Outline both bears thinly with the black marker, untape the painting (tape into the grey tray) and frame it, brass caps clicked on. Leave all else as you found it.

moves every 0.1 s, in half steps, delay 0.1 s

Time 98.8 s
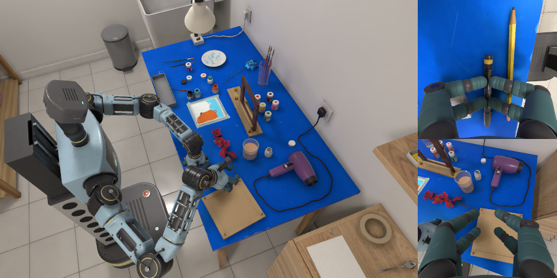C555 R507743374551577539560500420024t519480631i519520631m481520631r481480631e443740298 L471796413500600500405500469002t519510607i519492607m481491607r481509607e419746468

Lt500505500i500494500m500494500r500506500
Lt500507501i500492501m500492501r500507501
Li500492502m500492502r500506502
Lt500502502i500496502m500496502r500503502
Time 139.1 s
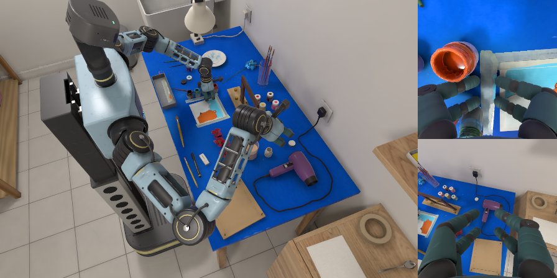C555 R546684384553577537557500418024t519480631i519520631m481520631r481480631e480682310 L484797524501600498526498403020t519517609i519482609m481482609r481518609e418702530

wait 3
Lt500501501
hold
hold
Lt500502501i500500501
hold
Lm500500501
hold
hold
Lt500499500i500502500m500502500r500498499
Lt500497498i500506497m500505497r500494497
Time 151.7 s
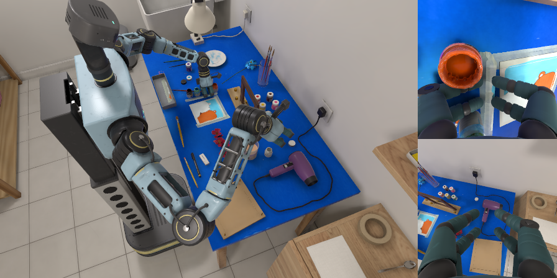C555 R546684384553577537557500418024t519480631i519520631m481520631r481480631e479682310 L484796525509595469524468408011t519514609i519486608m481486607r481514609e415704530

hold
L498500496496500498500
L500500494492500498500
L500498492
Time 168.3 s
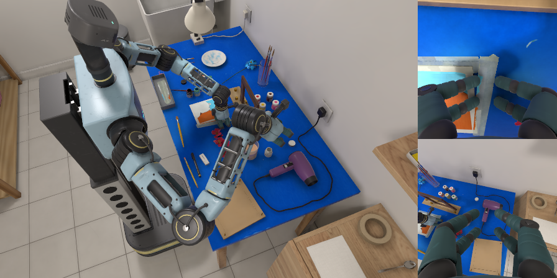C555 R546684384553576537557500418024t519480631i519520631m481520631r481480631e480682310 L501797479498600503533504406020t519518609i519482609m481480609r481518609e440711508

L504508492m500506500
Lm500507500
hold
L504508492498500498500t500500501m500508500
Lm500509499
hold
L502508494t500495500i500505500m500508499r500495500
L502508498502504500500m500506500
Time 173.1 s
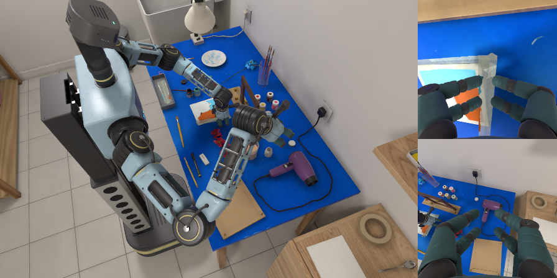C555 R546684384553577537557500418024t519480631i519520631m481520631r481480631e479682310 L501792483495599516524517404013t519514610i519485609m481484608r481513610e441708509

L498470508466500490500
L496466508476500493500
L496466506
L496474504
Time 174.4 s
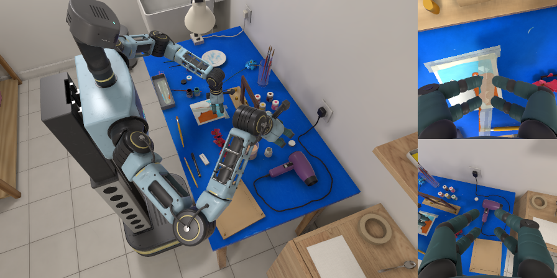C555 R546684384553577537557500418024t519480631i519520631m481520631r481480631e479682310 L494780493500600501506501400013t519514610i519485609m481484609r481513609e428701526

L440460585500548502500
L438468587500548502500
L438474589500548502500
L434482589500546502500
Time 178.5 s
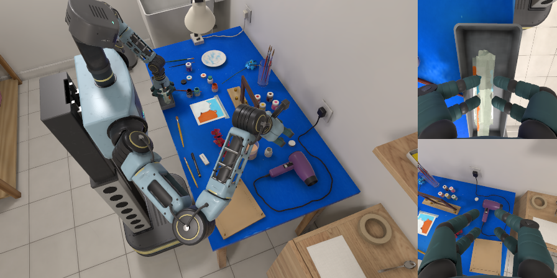C555 R546684384553577537557500418024t519480631i519520631m481520631r481480631e480682310 L424790526499600500405500468022t519518609i519480610m481480609r481516609e377676539

Li500493499m500493500r500505500
hold
Li500497499
hold
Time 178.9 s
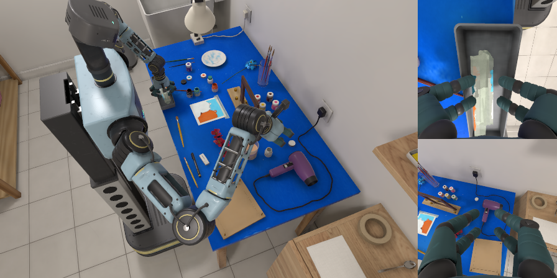C555 R546684384553577537557500418024t519480631i519520631m481520631r481480631e480682310 L424790526500600500405500468032t519523609i519475609m481475609r481523609e377676539

hold
hold
L498498498t500504502i500493503m500492503r500504502
L498496498i500492503m500491504
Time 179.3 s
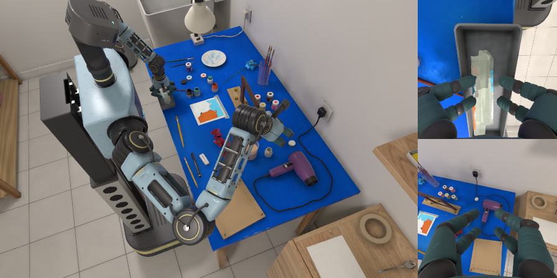C555 R546684384553577537557500418024t519480631i519520631m481520631r481480631e480682310 L424790526500600500405500468031t519523609i519475609m481475609r481523609e377676539

Li500492504m500491504
L500496500i500493502
hold
hold
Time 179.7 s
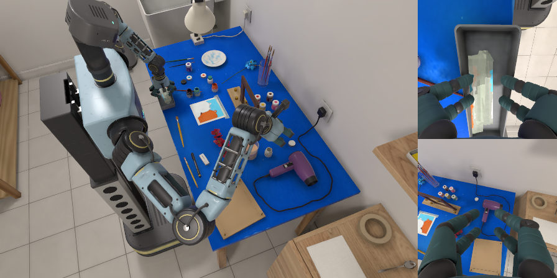C555 R546684384553577537557500418024t519480631i519520631m481520631r481480631e480682310 L425789526500600500405500468040t519527611i519471613m481471613r481526611e376676539

hold
L496498500500508500500i500497499
L494500502500514500500m500496500
L494500502500518500500m500496499
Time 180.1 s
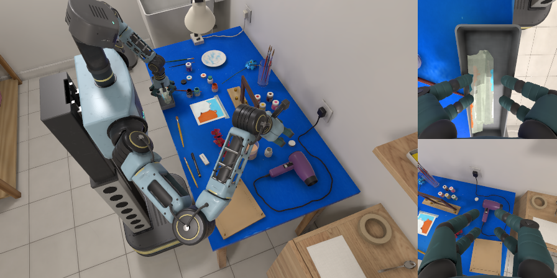C555 R546684384553577537557500418024t519480631i519520631m481520631r481480631e480682310 L424789526500600500404500471039t519527611i519471613m481470614r481526611e376676539

L494500504500518500500i500500498m500500498
L496498504500516500500i500501499m500502498
L496498502500514500500i500501499m500502498
hold
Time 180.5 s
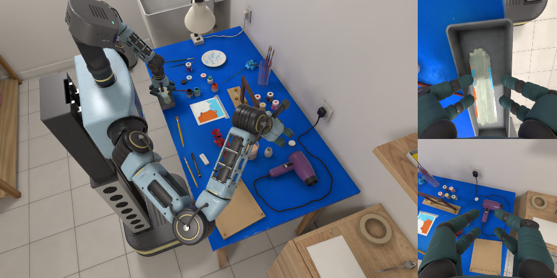C555 R546684384553577537557500418024t519480631i519520631m481520631r481480631e480682310 L424789526499600500402499480038t519527611i519473612m481472612r481526611e376676539

hold
L498500500
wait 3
L502480494t500491498i500510498m500509498r500491498
L511464486500498500500t500498499i500503499m500503499r500497499
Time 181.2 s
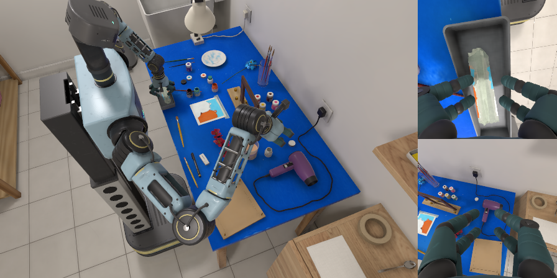C555 R546684384553577537557500418024t519480631i519520631m481520631r481480631e480682310 L424789527499600500402499482037t519526611i519473611m481473611r481526611e376675539

L529458469500496502500t500499498i500501498m500502498r500499498
L550466450500494502500t500498498i500503498m500503498r500498498
L571482429500494502500t500494497i500508496m500507496r500493496
L588494418500494502500t500495500i500505500m500505500r500495500e570556511
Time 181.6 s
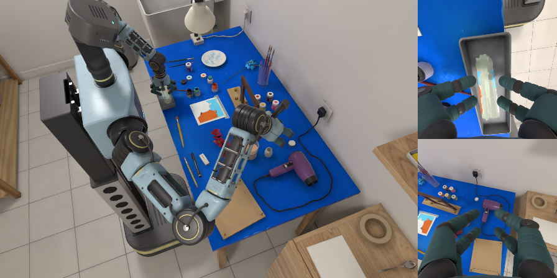C555 R546684384553577536557500418024t519480631i519520631m481520631r481480631e480682310 L429783521499600500402499480028t519522609i519478609m481478609r481522609e378677539

L596502412498494502500t500499500i500503499m500503499r500497499
L602504412t500497499i500505498m500506498r500494498
L608504421500494502500t500499500i500502500m500502500r500499500
L617504431500494502500t500496498i500505498m500504498r500496498
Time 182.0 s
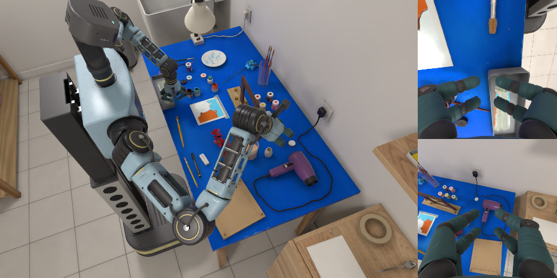C555 R546684384553577536557500418024t519480631i519520631m481520631r481480631e480682310 L445783507497600499403497477017t519517608i519484608m481484607r481516607e393688539

L624504449500494502500t500501501i500498502m500498502r500502502
L630504466498494500500t500501501
L633504486498492500500m500497502
L634504504498492500500
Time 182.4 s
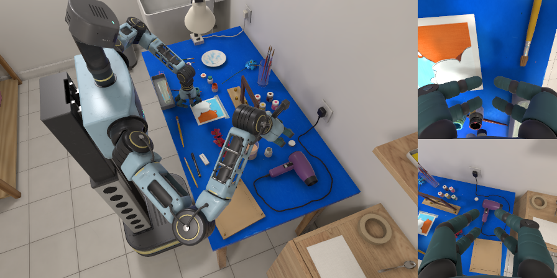C555 R546684384553577536557500418024t519480631i519520631m481520631r481480631e480682310 L465784499495600499404495473017t519517609i519484609m481484609r481516608e411697535

L631504518500494500500
L629504528500494500500e594516452
L619506529500494500500e590510448
L607508529
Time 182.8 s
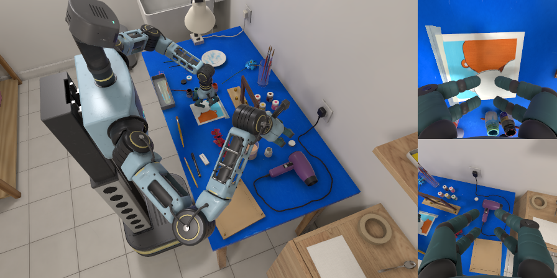C555 R546684384553577536557500418024t519480631i519520631m481520631r481480631e480682310 L487785502494600498405494469019t519517609i519483609m481483609r481517609e427701527

L583514524500496498500
L559522519
L533518513502498498500
hold
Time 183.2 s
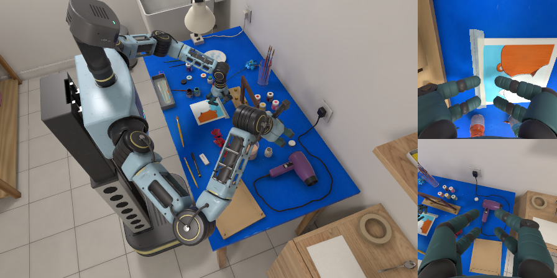C555 R546684384553577536557500418024t519480631i519520631m481520631r481480631e479682310 L501788505493600497406493467019t519517609i519483609m481483609r481517609e436702519

hold
hold
L498500502
hold
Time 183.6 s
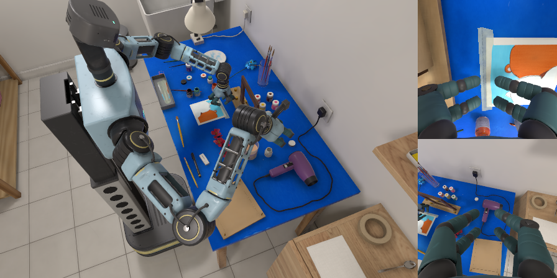C555 R546684384553577537557500418024t519480631i519520631m481520631r481480631e479682310 L503789506494600498406494467019t519517609i519483609m481483609r481517609e437703518

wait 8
L498512500
L498524498500500498500
L498536496
L498538496
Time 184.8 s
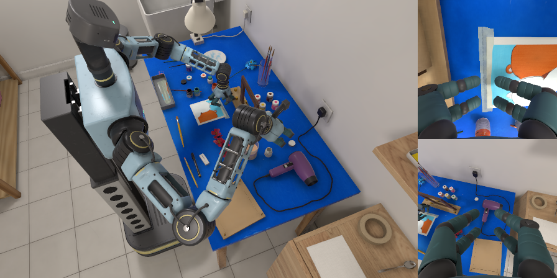C555 R546684384553577537557500418024t519480631i519520631m481520631r481480631e479682310 L503791506494600498406494467019t519517609i519483609m481483609r481517609e437704517

L498534498
L498526498
hold
hold
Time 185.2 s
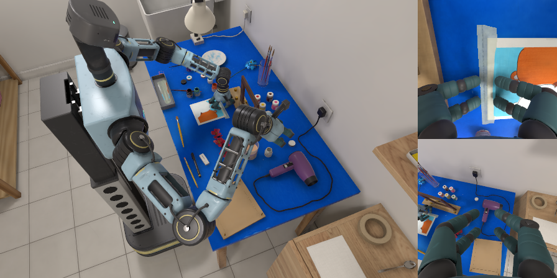C555 R546684384553577537557500418024t519480631i519520631m481520631r481480631e479682310 L503797505495600498406494467018t519517609i519483609m481483609r481517609e438706514

L498506500
Li500499500r500501501
hold
Lt500500501
Li500499501
hold
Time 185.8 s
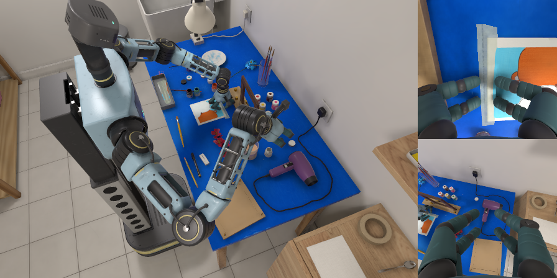C555 R546684384553576537557500418024t519480631i519520631m481520631r481480631e480682310 L503797505495600498406495467018t519517608i519483609m481483609r481517608e438706514

L498508500
Lt500501502m500499501
Lr500502502
Li500499501
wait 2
L494506498
L492506498
L488506497500500502500t500501502r500502502
L486506495i500499501m500499501
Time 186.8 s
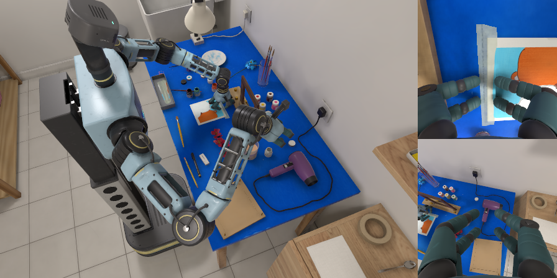C555 R546684384553577537557500418024t519480631i519520631m481520631r481480631e480682310 L503797505495600498406495467018t519517609i519482609m481482609r481517609e438706515

L482506495t500502502r500502502
L480506495498500502500r500502502
L478508495t500503502m500500501r500502502
L476508493498500504500i500500501r500502502
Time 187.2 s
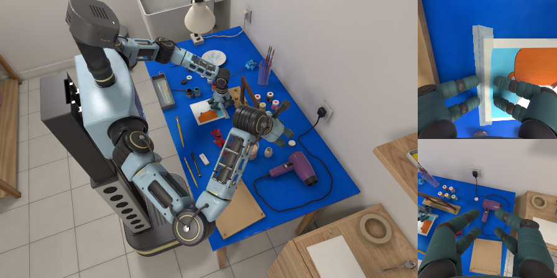C555 R546684384553577537557500418024t519480631i519520631m481520631r481480631e479682310 L501797504494600498406494467020t519517610i519481609m481480609r481518610e437706516

Lm500503501
Li500503500r500501501
Lt500499499i500505500m500505501r500500499
Li500506499m500506500r500499498
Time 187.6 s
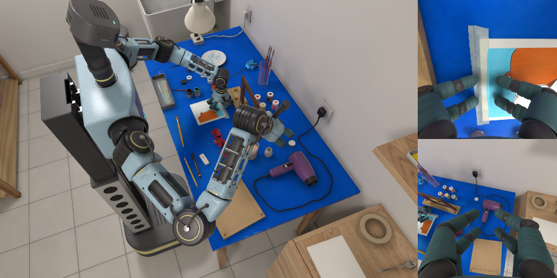C555 R546684384553577537557500418024t519480631i519520631m481520631r481480631e479682310 L500796504494600497406493467025t519519610i519478611m481478610r481519611e436706516

Lt500498498i500507498
Lt500499499i500508498m500508499r500499499
L488512497500500502500i500509498
L496512500i500510498m500509499
L500510504500500500500i500510497
L504510508500500500500m500508499
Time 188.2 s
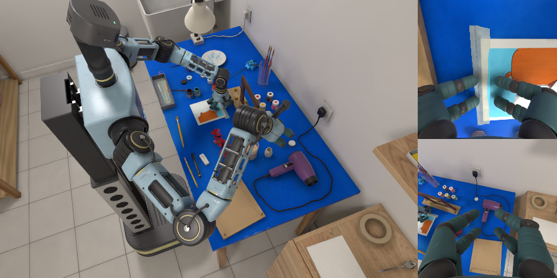C555 R546684384553577537557500418024t519480631i519520631m481520631r481480631e479682310 L501796504494600498406494467021t519518609i519481610m481481610r481518609e437706516

L503508512500500498500i500507497m500506499
L501508516
L501508520500500498500
L501508522i500502498m500501500
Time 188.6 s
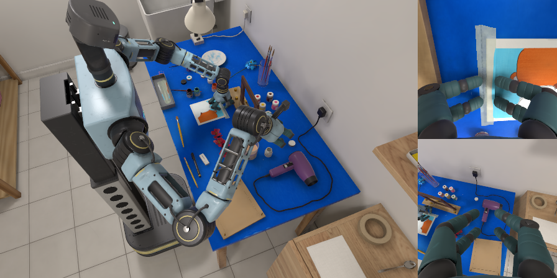C555 R546684383553576537557500418024t519480631i519520631m481520631r481480631e479682310 L503797505495600498406495467015t519517609i519486609m481487608r481518609e438706514

L503506518500500498500i500501499m500499501
L505506514i500499499m500497501
L508508510i500496501m500496501
L508508508t500500501i500495501m500496500
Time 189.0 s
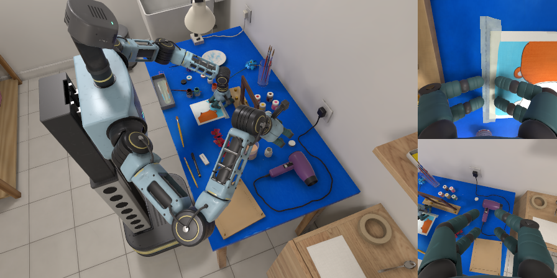C555 R546684384553576537557500418024t519480631i519520631m481520631r481480631e480682310 L503797507495600498406495467015t519518609i519487607m481486609r481518608e438706514

Lm500497500r500498502
Lt500499501i500498501m500498500
L504508506t500498501i500499501
Lt500498499i500502499m500502498r500497499
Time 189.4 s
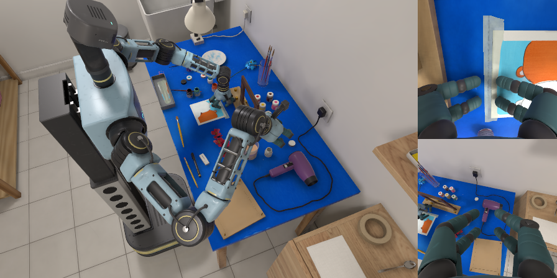C555 R546684383553576537557500418024t519480631i519520631m481520631r481480631e480682311 L504796508495600498406495467021t519520610i519483609m481483609r481520609e439706513

Lt500495497i500506497m500506496r500493496
Lt500493495i500509494m500509494r500490493
Li500508495r500489494
Li500505497m500504498r500490495
Lt500495498i500500501m500500501r500492497
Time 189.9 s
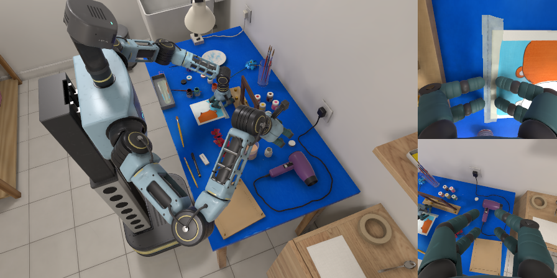C555 R546684383553576537557500418024t519480631i519520631m481520631r481480631e480682311 L503797508495600498406495467011t519518607i519491604m481491604r481518607e439707513

L504506506t500496499i500497502m500498502r500494498
L502504504500500500500t500497500i500496503m500496503r500496499
Lt500498500i500496502m500496502r500497500
L500506504i500496502m500496502
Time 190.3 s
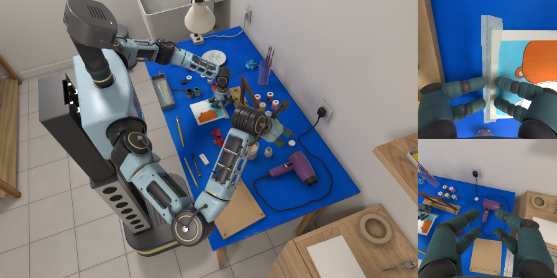C555 R546684383553576537557500418024t519480631i519520631m481520631r481480631e480682310 L503797507495600499406495467012t519517607i519489606m481489606r481518607e438707514

Lt500499501m500497502r500498501
Lm500498501
Lt500498500i500501500m500501500r500496500
Lm500502499r500496499
hold
Lm500500499
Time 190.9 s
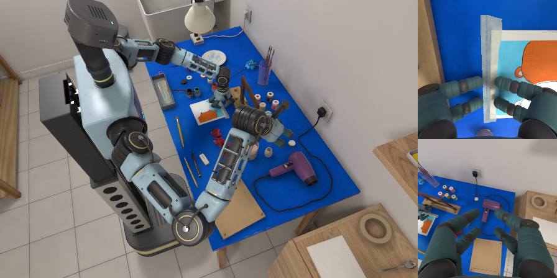C555 R546684383553576537557500418024t519480631i519520631m481520631r481480631e480682310 L503797507495600498406495467014t519517607i519487607m481487607r481517607e438707514

L500506504498500502500t500499501i500498501m500498501r500498501
L498506502498500506500t500500501r500499501
L496506502498500508500i500497501m500497501r500500501
L494506502498500508500i500498501m500498501
L492504502t500499501i500501500m500502500r500499501
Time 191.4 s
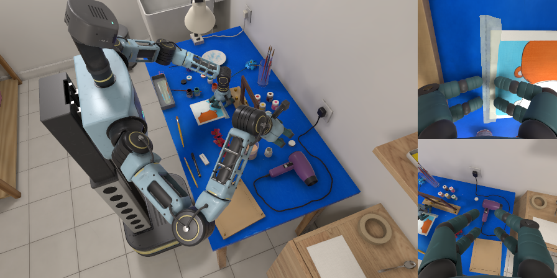C555 R546684384553577537557500418024t519480631i519520631m481520631r481480631e480682310 L503797507492600497406491467015t519517607i519485608m481485608r481517607e440707512

L492504500i500502500
L490504500t500499500m500503500r500498500
Li500502500
Lt500500501m500502500
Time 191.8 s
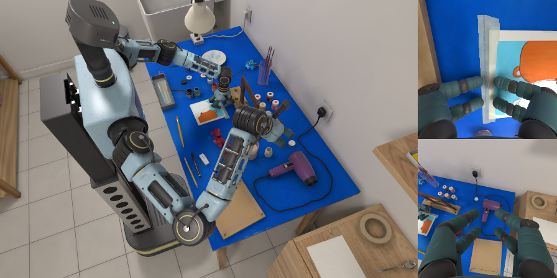C555 R546684384553577537557500418024t519480631i519520631m481520631r481480631e479682310 L502797507490599497406490467012t519515607i519487607m481487607r481516607e440707512

hold
hold
hold
L494502502498500506500t500499500i500501500m500503499r500498500
L494502502496500510500
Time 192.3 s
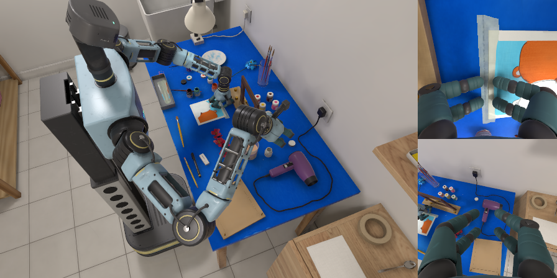C555 R546684384553577537557500418024t519480631i519520631m481520631r481480631e479682310 L502797507490599497406489467011t519515608i519487607m481487608r481516607e440707512

L494502502495500514500
L494502502495500514500
L494500502495500514500
L494500502495500512500
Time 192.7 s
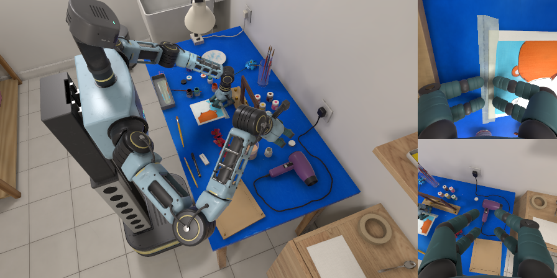C555 R546684384553577537557500418024t519480631i519520631m481520631r481480631e479682310 L502797507482598494407481467011t519515608i519488607m481489606r481516608e444707507

hold
L492500502498500504500
hold
hold
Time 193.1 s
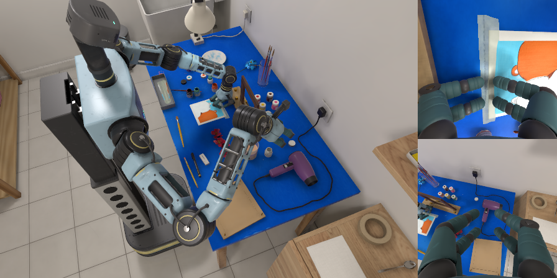C555 R546684384553577537557500418024t519480631i519520631m481520631r481480631e479682310 L502797507479598493408478468011t519515609i519488606m481489606r481516608e446707504

L494498502498500504500
L494496502498500506500
L494496502498500506500
L496494500498500504500
L496494500
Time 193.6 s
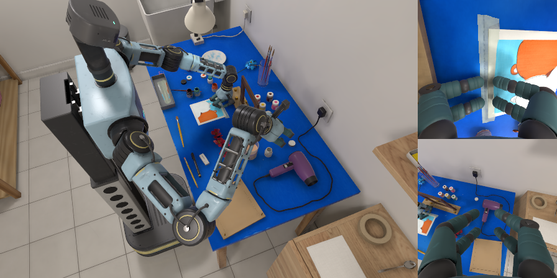C555 R546684384553577537557500418024t519480631i519520631m481520631r481480631e479682310 L502797507477597492409475468011t519515608i519488607m481488607r481516608e448706500

L496492500500500502500
L496492500
L496492500
hold
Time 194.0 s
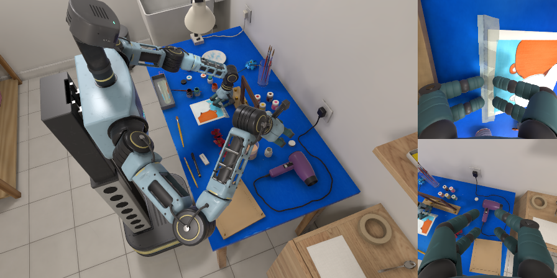C555 R546684384553577537557500418024t519480631i519520631m481520631r481480631e479682310 L502796507476597491409474468011t519515608i519488608m481488608r481515608e448706500

hold
hold
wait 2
L494496500
hold
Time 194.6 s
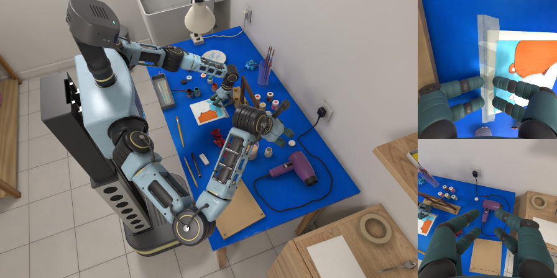C555 R546684384553577537557500418024t519480631i519520631m481520631r481480631e479682310 L502795507476597492409474468011t519515608i519488608m481488608r481515608e448706501

hold
hold
hold
L488482499500500498500
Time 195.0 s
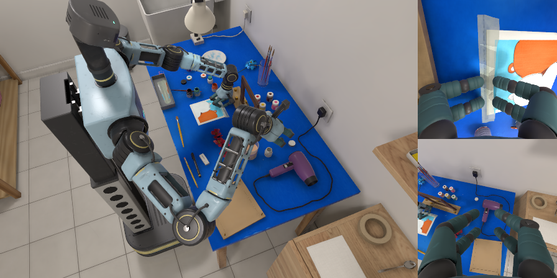C555 R546684384553577537557500418024t519480631i519520631m481520631r481480631e479682310 L502795507476597492409474468011t519515608i519488608m481488608r481515608e448706502

L478462503500500496500
L461442516500500494500
L447432532500500494500e427468607
L436426553500500494500
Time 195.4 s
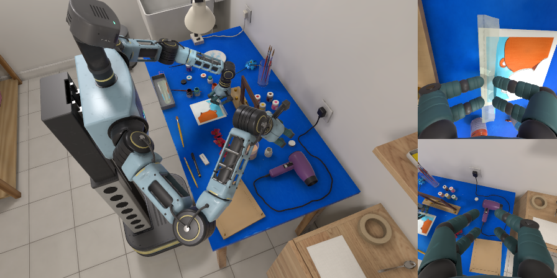C555 R546684384553577537557500418024t519480631i519520631m481520631r481480631e479682310 L497788509479597492408477468011t519515608i519488608m481488608r481515608e439703516

L427426569500500494500
L422430583500500496500
L418440590502500496500
L414454596502500494500
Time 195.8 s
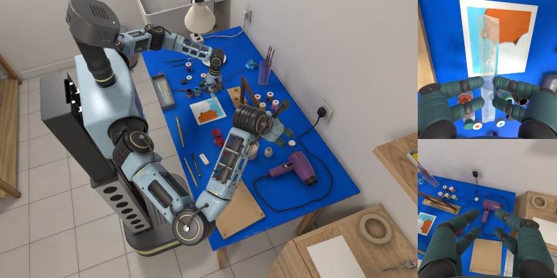C555 R546684384553577537557500418024t519480631i519520631m481520631r481480631e479682310 L486777521482598493407481468011t519515608i519488608m481488608r481515608e423696531

L410468598502500492500
L400482592502500492500
L390492581502500492500
L379498555502500492500
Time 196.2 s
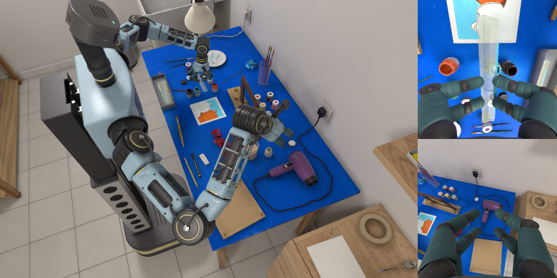C555 R546684384553577537557500418024t519480631i519520631m481520631r481480631e479682310 L470773537487599495406486468011t519515608i519488608m481488608r481515608e406690538

L371500528504500490500
L366502506504502490500
L362504492502502490500
L363510484502500492500
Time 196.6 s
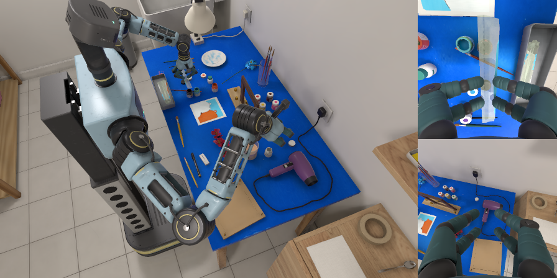C555 R546684384553577537557500418024t519480631i519520631m481520631r481480631e480682310 L449773540493600498406493468011t519515608i519488608m481488608r481515608e386681540

L367516482502500492500
L377522483502500492500
L391526483
L415532486500500494500
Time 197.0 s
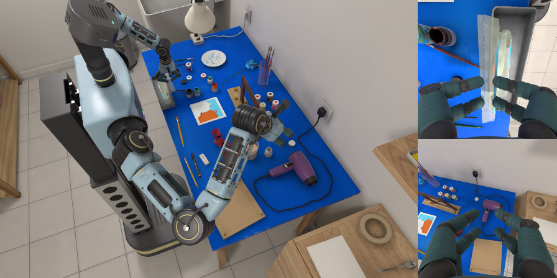C555 R546684384553577537557500418024t519480631i519520631m481520631r481480631e480682310 L428777538498600499405498468011t519515608i519488608m481488608r481515608e373670538

L438532489500500496500
L462524494
L482514497
hold
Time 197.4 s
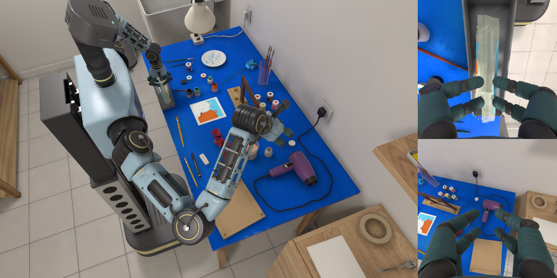C555 R546684384553577536557500418024t519480631i519520631m481520631r481480631e480682310 L421781537500600500405500468011t519515608i519488608m481488608r481515608e371668537

hold
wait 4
L502500498
hold
hold
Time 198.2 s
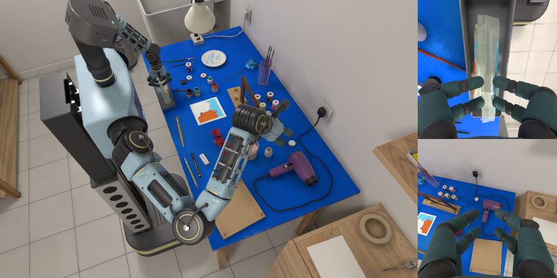C555 R546684384553577536557500418024t519480631i519520631m481520631r481480631e480682310 L421781537500600499405500468011t519515608i519488608m481488608r481515608e371668537

hold
hold
L500518500
L500536500
L500548500
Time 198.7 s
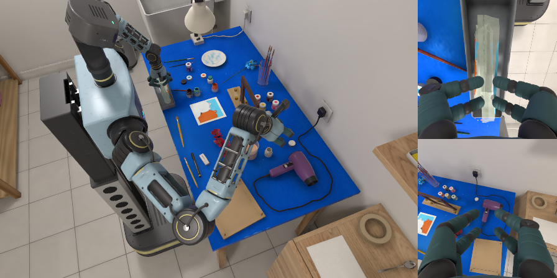C555 R546684384553577537557500418024t519480631i519520631m481520631r481480631e480682310 L421783537500600499405500468011t519515608i519488608m481488608r481515608e372670537

L500544498i500502500m500502500
L498530498t500502501i500498501m500498501r500501501
Lt500507502i500492502m500491502r500506502
Lt500511502i500487502m500487502r500510502
